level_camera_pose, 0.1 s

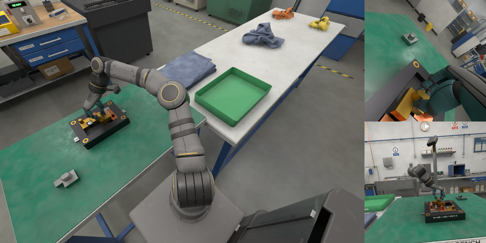R -361 517 432, 0 100 -1, -71 0 -70, 9, tips 12 28 104, 20 49 105, 4 50 105. Base. Camera 599, 0 79 61, 100 0 0
R410629358500600499429500430009t500500500i500500500m500500500 B500500500

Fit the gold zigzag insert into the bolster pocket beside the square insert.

R410629358499600500428500431000t503523490i498489496m500490495
